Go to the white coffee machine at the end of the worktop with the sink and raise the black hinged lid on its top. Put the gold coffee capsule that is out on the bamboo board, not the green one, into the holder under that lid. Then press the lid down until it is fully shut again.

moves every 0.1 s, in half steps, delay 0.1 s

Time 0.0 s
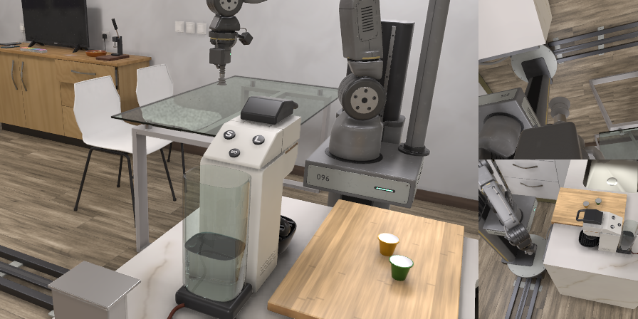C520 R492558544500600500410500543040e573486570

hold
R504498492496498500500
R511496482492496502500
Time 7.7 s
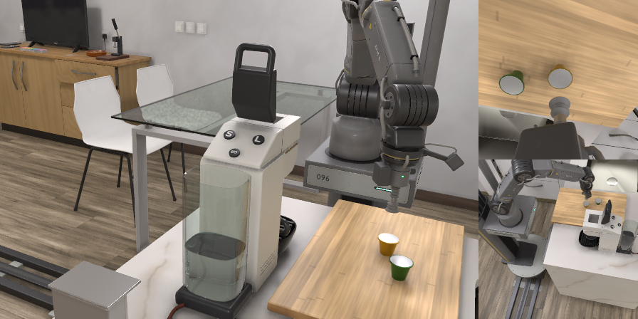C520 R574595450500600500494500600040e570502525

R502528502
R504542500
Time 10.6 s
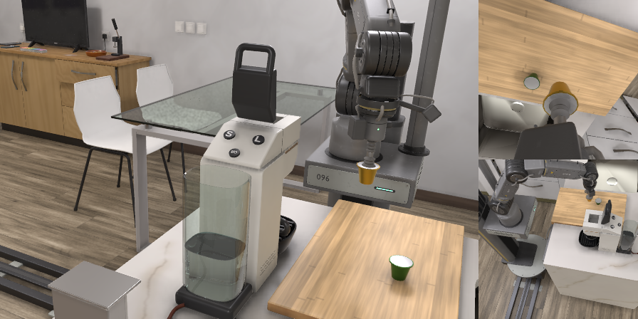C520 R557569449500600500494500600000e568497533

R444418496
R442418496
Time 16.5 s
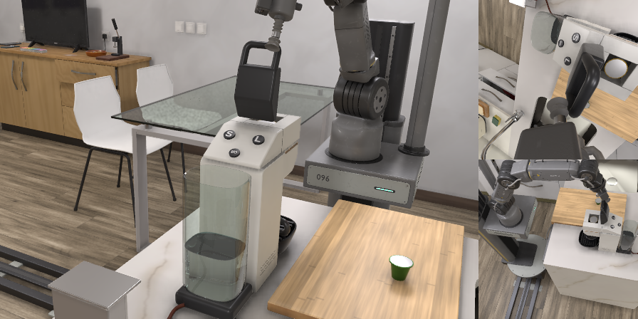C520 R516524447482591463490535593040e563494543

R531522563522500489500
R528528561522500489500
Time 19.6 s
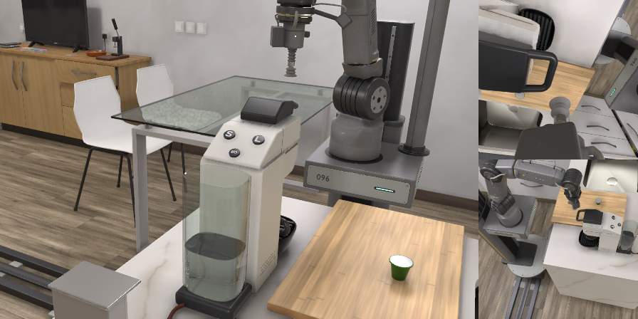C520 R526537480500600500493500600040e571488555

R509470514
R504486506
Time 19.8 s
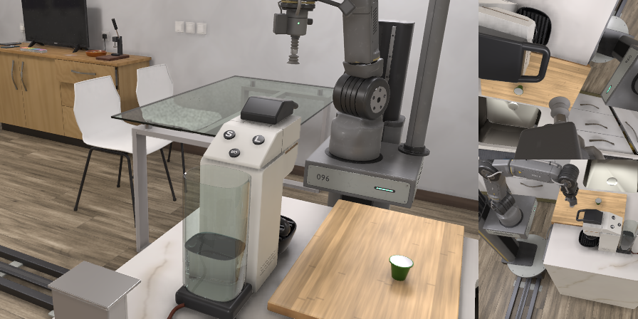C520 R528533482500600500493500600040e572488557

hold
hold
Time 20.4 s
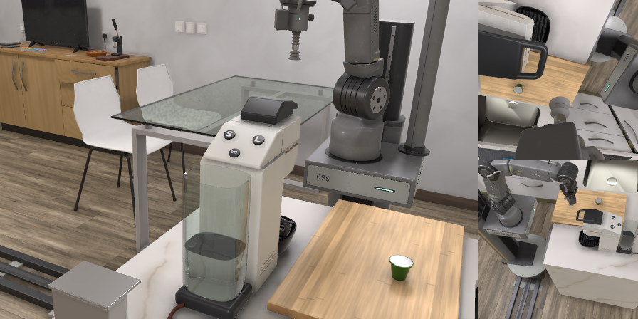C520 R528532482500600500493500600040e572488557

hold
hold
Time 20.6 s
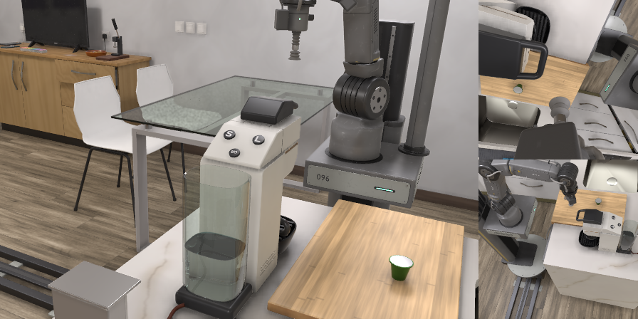C520 R528532482500600500493500600040e572488557

hold
hold
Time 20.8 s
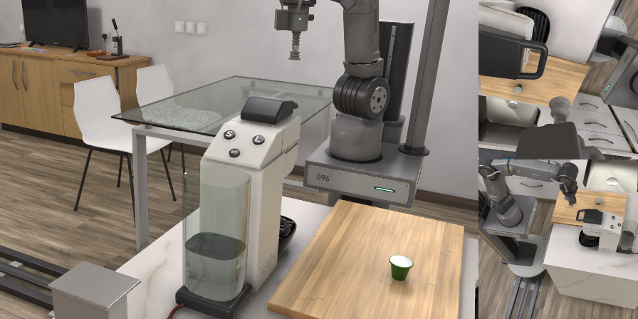C520 R528532482500600500493500600040e572488557

done
